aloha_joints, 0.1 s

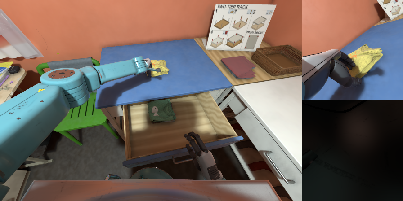R joints -44 34 -24 129 36 38 -35, 279 -148 841, 83 30 -47, 45 15 88, 43, tips 15 18 124, 21 76 126, 4 75 125. L joints 84 5 -95 50 35 -40 80, 719 5 816, 22 -21 -95, -98 -3 -22, 40, tips 15 -19 125, 21 -74 125, 4 -74 125. Torso joints 246. Base. Head 0 55. Camera 165 0 1289, 57 0 -82, 0 -100 0
[1.463, 0.079, -1.666, 0.878, 0.606, -0.697, 1.397, 0.42, 0.015, -0.019, 0.125, 0.021, -0.074, 0.125, 0.004, -0.074, 0.125, -0.766, 0.598, -0.423, 2.252, 0.632, 0.660, -0.610, 0.45, 0.015, 0.018, 0.124, 0.021, 0.076, 0.126, 0.004, 0.075, 0.125, 0.246, 0.000, 0.000, 0.000, -0.001, 0.960]

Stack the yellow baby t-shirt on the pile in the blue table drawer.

[1.447, 0.068, -1.666, 0.852, 0.593, -0.680, 1.401, 0.42, 0.015, -0.020, 0.125, 0.021, -0.074, 0.125, 0.004, -0.075, 0.125, -0.662, 0.525, -0.358, 2.345, 0.738, 0.350, -0.653, 0.45, 0.016, 0.018, 0.124, 0.021, 0.076, 0.126, 0.004, 0.075, 0.125, 0.246, 0.000, 0.000, 0.000, -0.001, 0.959]
